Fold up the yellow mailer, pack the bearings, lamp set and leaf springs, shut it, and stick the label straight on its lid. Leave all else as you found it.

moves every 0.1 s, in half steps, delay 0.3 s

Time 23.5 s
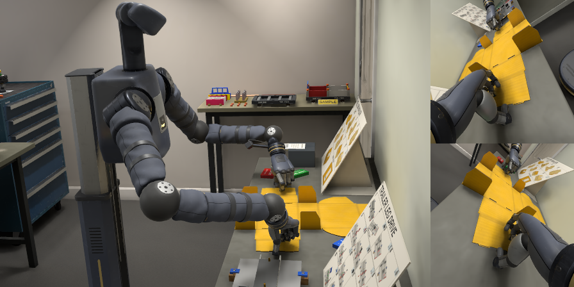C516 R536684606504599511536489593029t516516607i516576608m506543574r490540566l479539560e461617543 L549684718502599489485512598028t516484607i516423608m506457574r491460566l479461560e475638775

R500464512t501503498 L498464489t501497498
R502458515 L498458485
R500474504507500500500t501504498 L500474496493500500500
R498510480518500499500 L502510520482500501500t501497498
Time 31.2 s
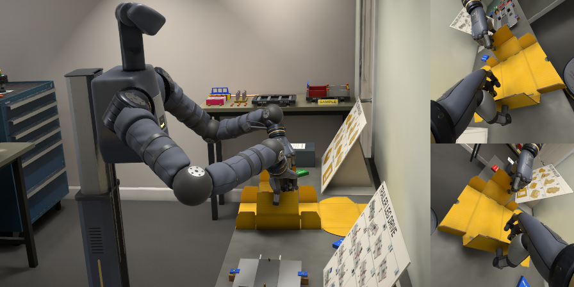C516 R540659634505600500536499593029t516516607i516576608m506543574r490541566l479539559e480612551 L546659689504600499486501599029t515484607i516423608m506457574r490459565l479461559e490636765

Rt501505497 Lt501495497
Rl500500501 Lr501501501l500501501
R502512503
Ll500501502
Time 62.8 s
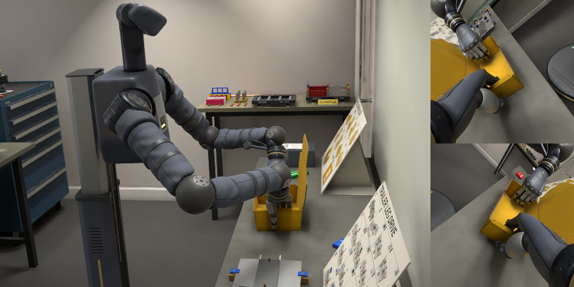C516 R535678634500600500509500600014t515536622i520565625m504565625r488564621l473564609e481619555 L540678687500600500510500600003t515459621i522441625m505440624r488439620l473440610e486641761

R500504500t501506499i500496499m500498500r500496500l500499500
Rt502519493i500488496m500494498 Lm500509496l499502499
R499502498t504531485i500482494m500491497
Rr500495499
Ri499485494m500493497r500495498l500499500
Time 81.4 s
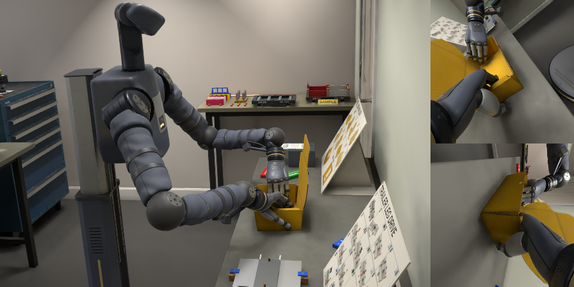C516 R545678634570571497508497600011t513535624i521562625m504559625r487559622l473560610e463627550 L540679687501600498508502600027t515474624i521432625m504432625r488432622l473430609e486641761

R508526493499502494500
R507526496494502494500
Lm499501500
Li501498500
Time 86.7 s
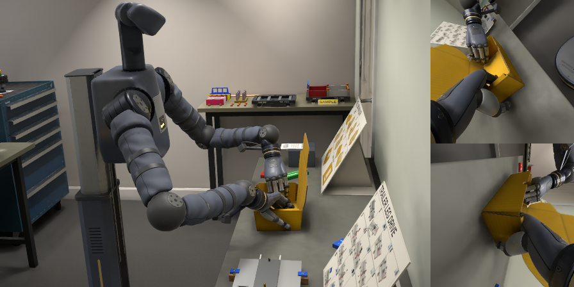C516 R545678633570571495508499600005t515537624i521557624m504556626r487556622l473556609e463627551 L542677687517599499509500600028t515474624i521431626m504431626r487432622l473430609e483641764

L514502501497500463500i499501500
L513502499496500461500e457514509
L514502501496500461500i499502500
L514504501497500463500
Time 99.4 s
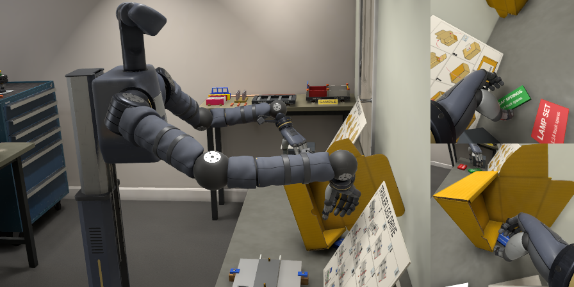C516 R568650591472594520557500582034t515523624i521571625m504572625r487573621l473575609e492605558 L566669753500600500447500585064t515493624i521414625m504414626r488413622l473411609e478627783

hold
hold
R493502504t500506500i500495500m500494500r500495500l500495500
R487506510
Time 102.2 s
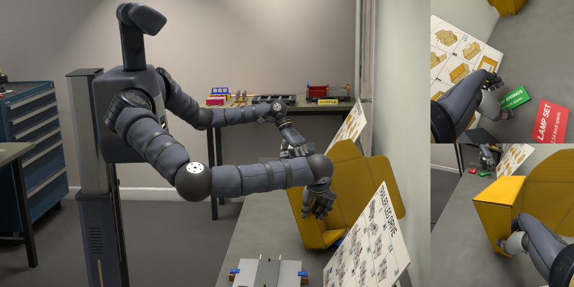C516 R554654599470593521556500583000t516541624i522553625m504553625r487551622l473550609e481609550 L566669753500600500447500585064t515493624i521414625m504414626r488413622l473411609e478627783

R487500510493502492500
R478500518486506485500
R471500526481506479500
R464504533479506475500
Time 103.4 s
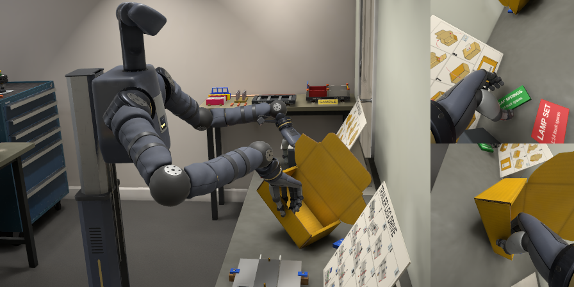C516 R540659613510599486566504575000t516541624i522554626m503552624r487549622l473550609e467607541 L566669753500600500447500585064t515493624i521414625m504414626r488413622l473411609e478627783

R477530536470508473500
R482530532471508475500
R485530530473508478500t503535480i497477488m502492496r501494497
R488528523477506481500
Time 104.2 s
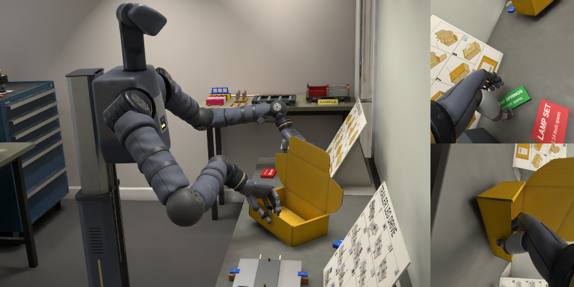C516 R531670626539576447576506565000t516541624i521554626m505552625r487549622l473550609e474628557 L566669753500600500447500585064t515493624i521414625m504414626r488413622l473411609e478627783

R497508506493502495500
R498504504
R498502501499500498500
hold
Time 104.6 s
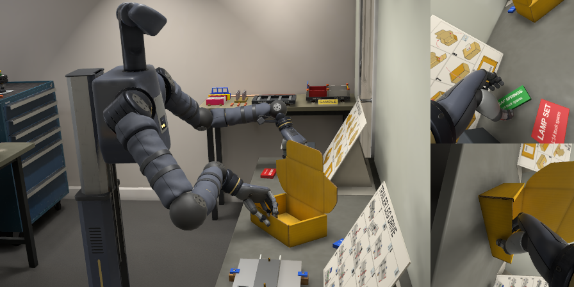C516 R531673629543568440578506563000t516541624i521554626m505552625r487549621l473550609e475633563 L566669753500600500447500585064t515493624i521414625m504414626r488413622l473411609e478627783

hold
Rt501527487i499482492m500495497r501496498
Rt500510497i500494498m500498499r500499499
R500502500t500499500i501501500m500501500r500501500l500501500
Rt501498500i503502500m500502500r500502500l500503500
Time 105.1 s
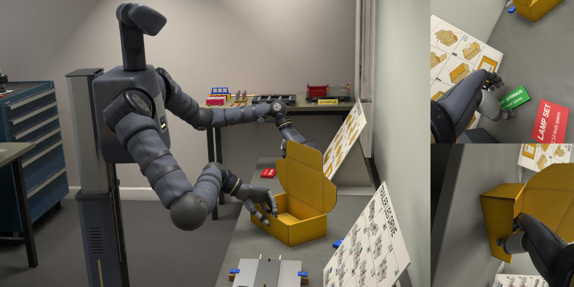C516 R531673629543567439578506562000t516541624i521554626m505552625r487549621l473550609e475634564 L566669753500600500447500585064t515493624i521414625m504414626r488413622l473411609e478627783

Rt501497500i501503500m500503500r500503500l500504500
Rt501496500i501504500m500504500r500504500l500505500
Rt500490500i501510499m500510500r501510500l499514500
Rt500492500i500507499r501508499l500512500
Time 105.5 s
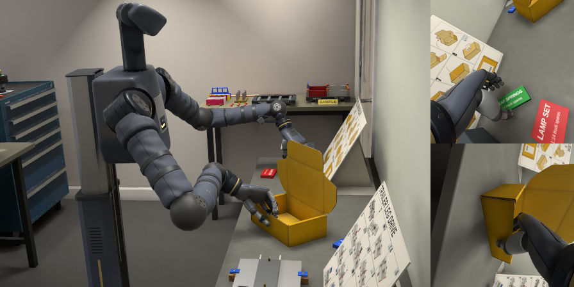C516 R531673629543567439578506562001t515539624i520556626m505553625r487550622l473551609e475634564 L566669753500600500447500585064t515493624i521414625m504414626r488413622l473411609e478627783

Rt499494500r501509500l500509500
Rr500506500l500504500
R500498500501500502500
R501498497507502505500
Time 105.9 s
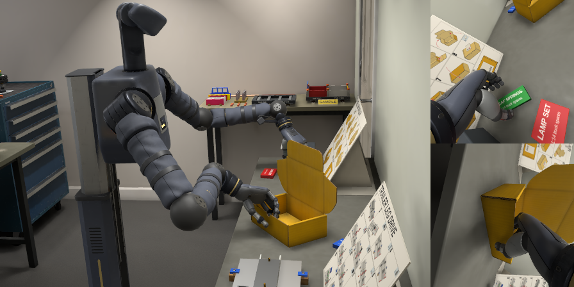C516 R530673629543567439578506562017t516531624i521564625m505562625r488559621l473563609e475634564 L566669753500600500447500585064t515493624i521414625m504414626r488413622l473411609e478627783

R502496496515504510500
R504496495528506516500
R505496493538508522500
R506496490543508526500e484468461
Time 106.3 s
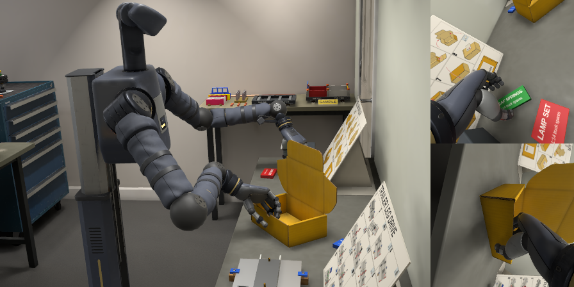C516 R531673629542569441578506562020t515529624i521565625m505564625r488564621l473566609e475634564 L566669753500600500447500585064t515493624i521414625m504414626r488413622l473411609e478627783

R508494490545508525500
R508494490545510525500
R506498490546510527500
R506498490546508527500
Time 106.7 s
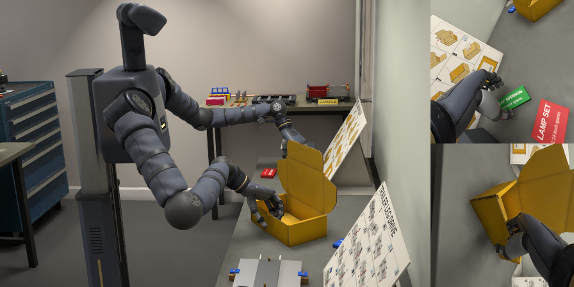C516 R531673628527587458581503559020t515529624i521565625m505564625r488564621l473567609e472629557 L566669753500600500447500585064t515493624i521414625m504414626r488413622l473411609e478627783

R507498491542508524500t500504500i500497500m499496500r500496500l500496500
R506498494527506514500t500505500l500495500
Ri500496500m500496500r500496500l500495500
Rt500504500i500496500m500495500r500496500l500495500
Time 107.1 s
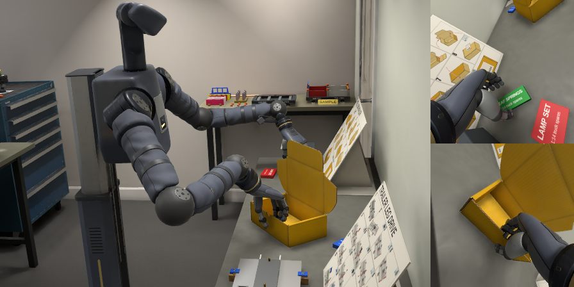C516 R532673627507599488584501554020t515529624i521565625m505564625r488564621l473567609e468623550 L566669753500600500447500585064t515493624i521414625m504414626r488413622l473411609e478627783

Rt500503500i500496500r500496500l500495500
Rt500503500i500496500m500495500r500496500l500495500
Rt500504500i500496500m500495500r500495500l500495500
Rt500504500i500496500m500495500r500495500l500495500
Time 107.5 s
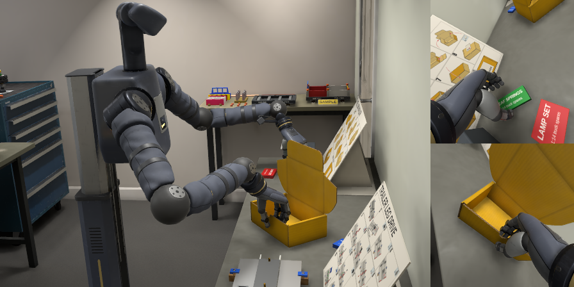C516 R532673627500600500586500552011t515534624i521561625m504559625r488560621l473561609e466621548 L566669753500600500447500585064t515493624i521414625m504414626r488413622l473411609e478627783

Rt500499500i500496500m500496500r500495500
Ri500496500m500499500
Rt500501500r500497500l500499500
Rt501510497i500497498m500497498r500497500l500497500
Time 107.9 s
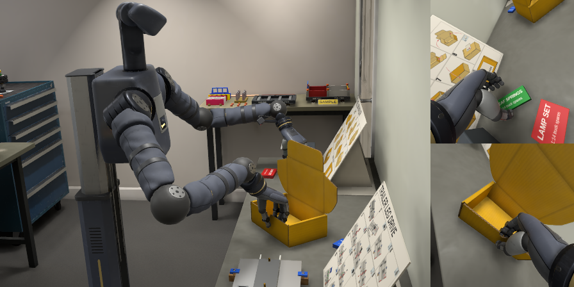C516 R532673627500600500586500552002t515538624i521556625m504553625r488554622l473555609e466621548 L566669753500600500447500585064t515493624i521414625m504414626r488413622l473411609e478627783

Rt502519494i500493497m501495498
Rt502524490i499490495m501494497r501497499l500498500
Rt502522491r501496498
Ri499489495m500493496
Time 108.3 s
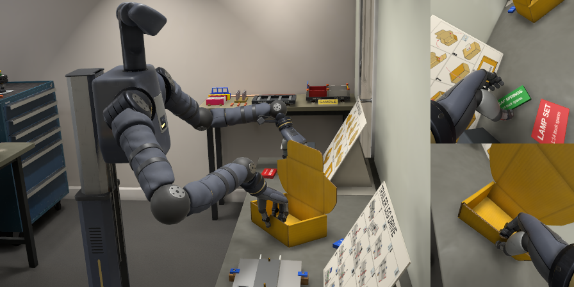C516 R532673627500600500586500552000t515537624i521553625m504552625r487550622l473552609e466621548 L566669753500600500447500585064t515493624i521414625m504414626r488413622l473411609e478627783

hold
R498500504500504500500
R495500512500506500500m501494497
R493498523500510500500
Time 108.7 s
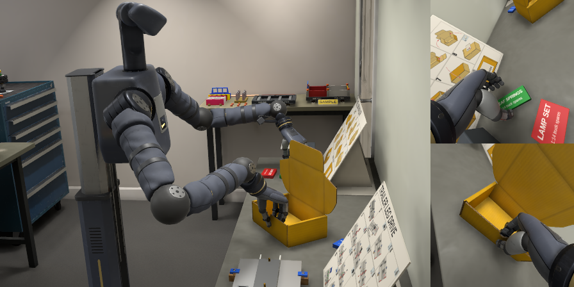C516 R532673627500600500585500552000t516540624i520553625m504552625r488550622l473550609e466621548 L566669753500600500447500585064t515493624i521414625m504414626r488413622l473411609e478627783

R491498533500514500500
R488500542500518500500
R486502548500522500500
R486500555500526500500e524540549
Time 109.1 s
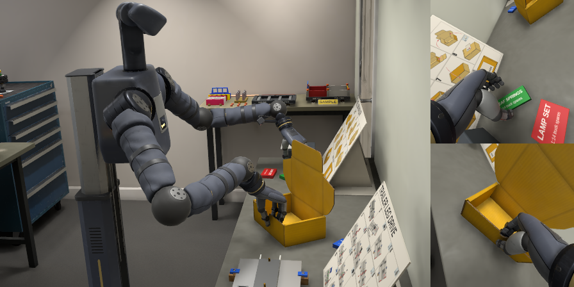C516 R531673629500600500588500548000t516540624i520553625m504551625r488549621l473550609e467623550 L566669753500600500447500585064t515493624i521414625m504414626r488413622l473411609e478627783

R485498557500526500500
R486500559500526500500
R488500558500526500500
R488500555500524500500
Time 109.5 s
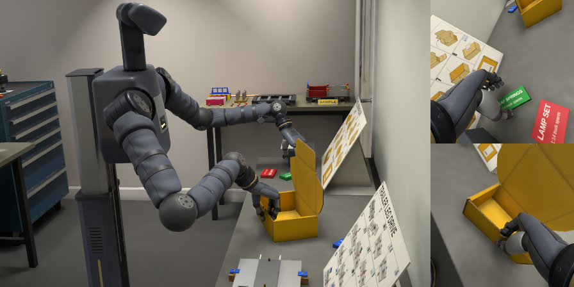C516 R529673639500600500594500533000t516540624i520554625m505551625r488548621l473550609e470631558 L566669753500600500447500585064t515493624i521414625m504414626r488413622l473411609e478627783

R488500551498522501500
R491500545498520501500
R494500538500516500500
R496500528500512500500
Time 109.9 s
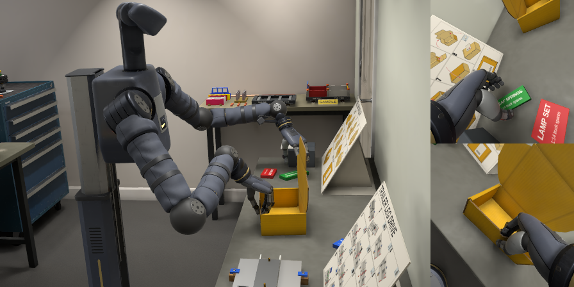C516 R526673652500600500599500515000t516540624i520554625m505551625r488548621l473550609e475640572 L566669753500600500447500585064t515493624i521414625m504414626r488413622l473411609e478627783

R496500516500508500500t500520492i500487495r500499500
R498500508
hold
hold
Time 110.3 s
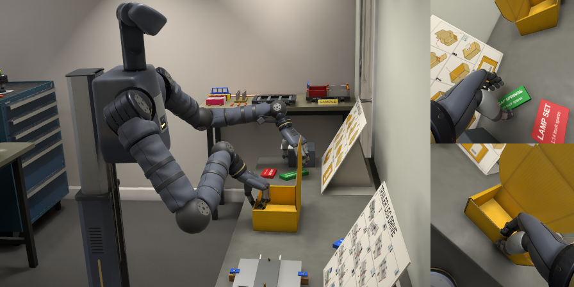C516 R524673660500600500600500502000t516540624i520554625m505551625r488548621l473550609e477645584 L566669753500600500447500585064t515493624i521414625m504414626r488413622l473411609e478627783

hold
R500500500500496500500
R500500500500492500500
R497500499500488500500
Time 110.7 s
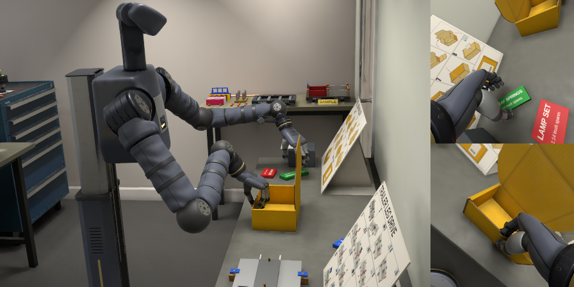C516 R524673661500600500600500501000t516540624i522554625m505551625r488548621l473550609e477646585 L566669753500600500447500585064t515493624i521414625m504414626r488413622l473411609e478627783

R497500499500486500500
R498500501500488500500e505490485
R498500501500492500500t499515494i498490496m500496499
Rt499505499i499497499m500499500
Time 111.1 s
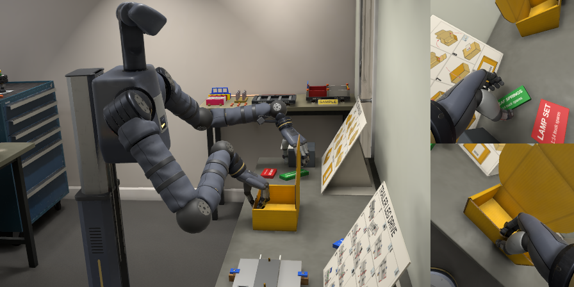C516 R524673661500600500600500506000t517540624i522554625m505551625r488548621l473550609e477645584 L566669753500600500447500585064t515493624i521414625m504414626r488413622l473411609e478627783

R500500500500498500500t500499500i500501500m500501500r500501500l500501500
Rt500498500i501502500m500502499r500503500l500503500
Rt500497500i501503500m500504500r500504500l500504500
Rt500496500i501504500m500505500r500505500l500505500
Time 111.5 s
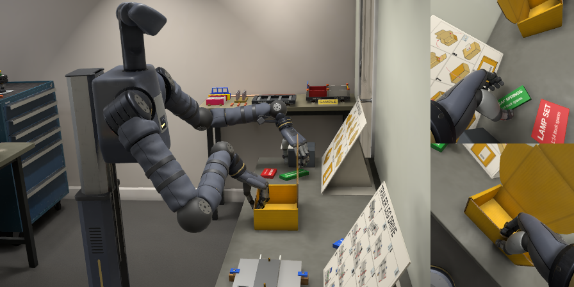C516 R524673661500600500599500512000t517540624i521554625m505551625r488547621l473550609e478644582 L566669753500600500447500585064t515493624i521414625m504414626r488413622l473411609e478627783

Rt499488500i500512500m500513501r500517501l500516500
Rt499489500i499511500m500513500r500514501l500512500
Rr500510500l500509500
Rt499497500r500507500l500507500
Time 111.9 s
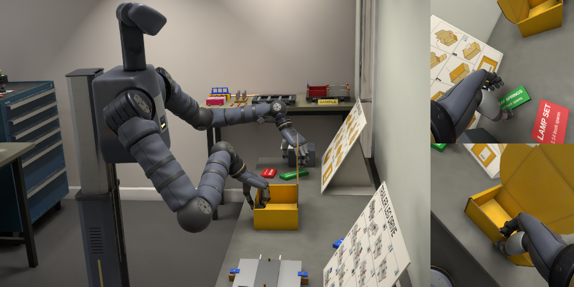C516 R524673661500600500599500512005t517536625i523558626m505555625r488551621l473554609e478644582 L566669753500600500447500585064t515493624i521414625m504414626r488413622l473411609e478627783

Rl500505500
hold
R498498501t500497500i499502500m499503500r500504500l500504500
R498488501t500489500i499511500m499512500r500511500l500511500
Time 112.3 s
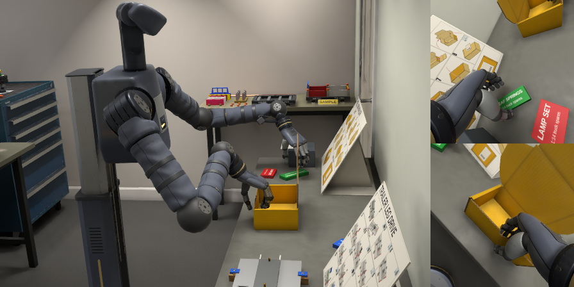C516 R524673661500600500599500512027t516526625i522568626m505567625r488565622l473567609e478644582 L566669753500600500447500585064t515493624i521414625m504414626r488413622l473411609e478627783

R500474500t500481500i500518500m500517501r500513500l500519500
R500458500i500516500m500516500r500513500
R500444500r500510500
R500436500
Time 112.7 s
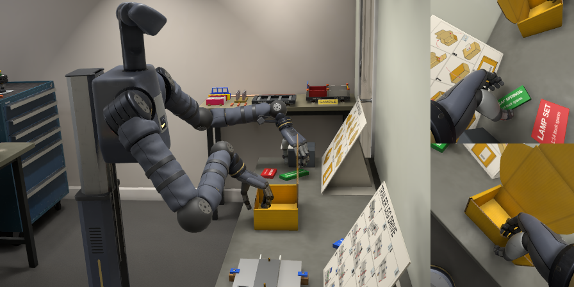C516 R523672661500600500599500512034t515522625i521572626m504571625r488573622l473574610e478644582 L566669753500600500447500585064t515493624i521414625m504414626r488413622l473411609e478627783

R501440495
R503462477500498500500e514482485
R505484453
R513494416500498500500
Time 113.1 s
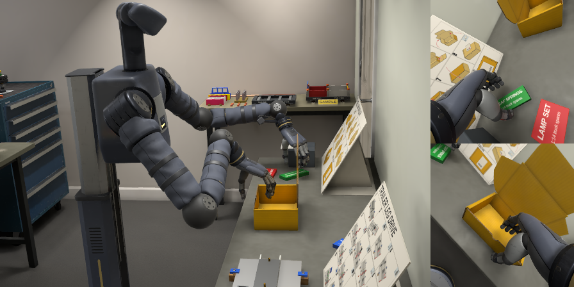C516 R523661661500600500599500512066t515507625i521587626m504587625r488587622l473590609e482642584 L566669753500600500447500585064t515493624i521414625m504414626r488413622l473411609e478627783

R517494386500496500500
R517492372500496500500
R518492369500496500500e430438385
R525494372500494500500
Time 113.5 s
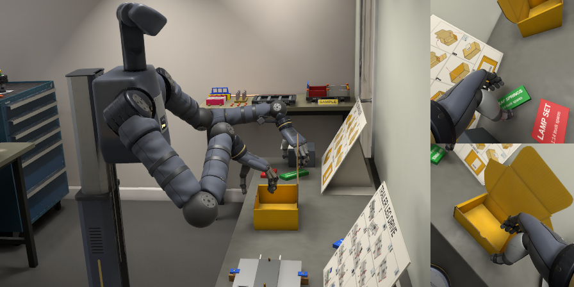C516 R525656651500600500599500513066t515506625i521587626m504587625r488588622l473590609e481638575 L566669753500600500447500585064t515493624i521414625m504414626r488413622l473411609e478627783

R535498378500490500500
R558508394500484500500
R586518413500478500500
R608528443500474500500
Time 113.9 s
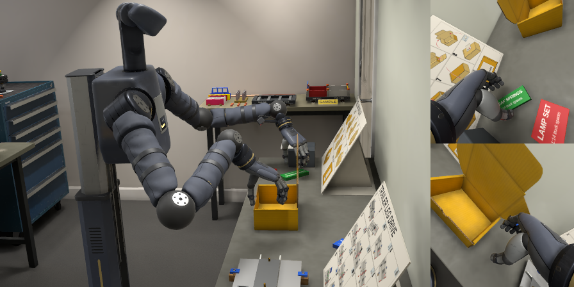C516 R530654623500600500599500517066t515506625i521587626m504587625r488588622l473590609e467626551 L566669753500600500447500585064t515493624i521414625m504414626r488413622l473411609e478627783

R620536467500470500500
R624540483500466500500
R622538486499464498500
R610534489499466498500
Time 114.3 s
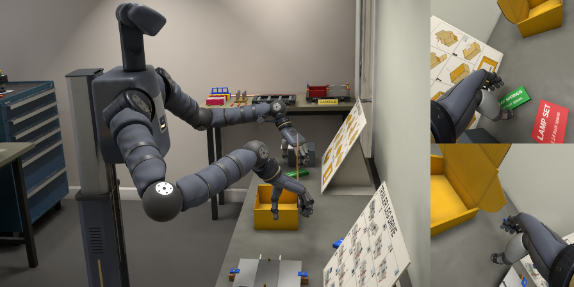C516 R547657605500600500595500532066t515506625i521587626m504587625r488588622l473590609e464618545 L566669753500600500447500585064t515493624i521414625m504414626r488413622l473411609e478627783

R592528490499468498500
R567522496499474498500
R544516500499482498500
R520508502
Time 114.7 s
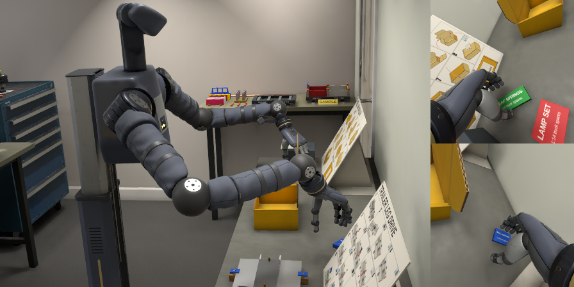C516 R573665601499600500584501554066t515506625i521587626m504587625r488588622l473590609e481620556 L566669753500600500447500585064t515493624i521414625m504414626r488413622l473411609e478627783

hold
R498500501
hold
L500502500
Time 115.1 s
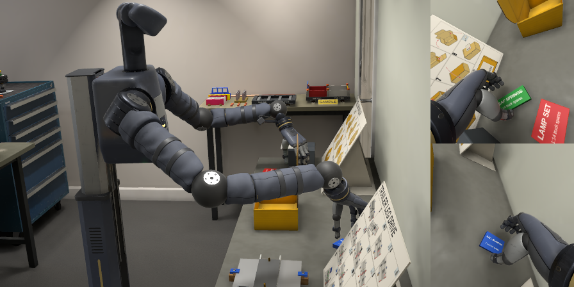C516 R583669600500600500576500565066t515506625i521587626m504587625r488588622l473590609e490619564 L566669753500600500447500585064t515493624i521414625m504414626r488413622l473411609e478627783

L502520503
L501538506t500496500i500504500m500504500r500504500l500503500
L500550504t500495500i500505500m500505500r500505500l500504500
L500552504i500505500m500505500r500505500
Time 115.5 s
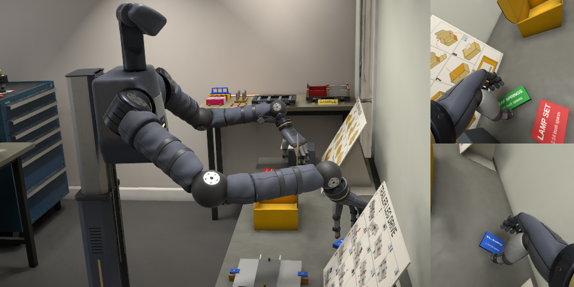C516 R583669600500600500576500565066t515506625i521587626m504587625r488588622l473590609e490619564 L566669753500600500447500585064t515493624i521414625m504414626r488413622l473411609e478627783

L501534502t500496500i500505500m500505500r500505500l499504500
Lt500496500i500505500m500505500r500505500l500504500
Lt500496500i500505500m500505500r500505500l500504500
Lt500496500i500505500m500505500r500505500l500504500
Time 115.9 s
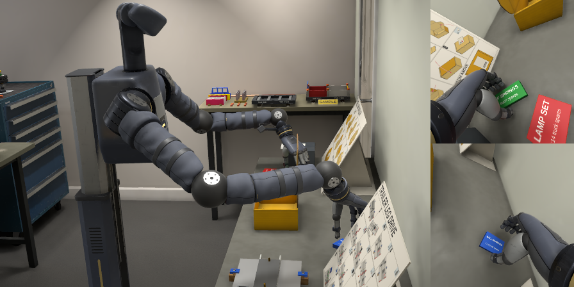C516 R583669600500600500576500565066t515506625i521587626m504587625r488588622l473590609e490619564 L567678754500600500447500585056t515489625i521418625m504418626r488418622l473415609e478630781

R500500500 Lt500496500i500505500m500505500r500505500l500504500
Lt500496500i500505500m500505500r500505500l500504500
Lt500496500i500505500m500505500r500505500l500504500
Lt500498500i500501500m500501500r500505500l500507500
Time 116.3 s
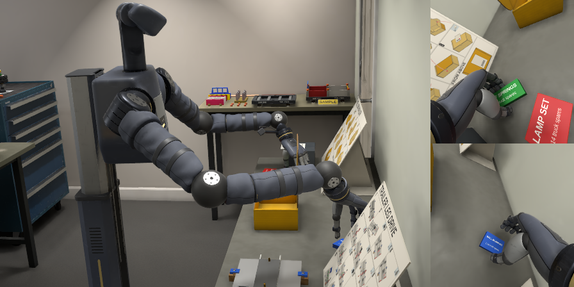C516 R583669600500600500576500565066t515506625i521587626m504587625r488588622l473590609e490619564 L567680754500600500447500585045t515484625i521424625m504424626r488424622l473420609e478630780

Lt500492499i500502499m500501499r500501500
Lt500487498i500504499m500502499r500501500
Lt500485497i500505499r500502499
Li500507499m500504499r500502499l500501500
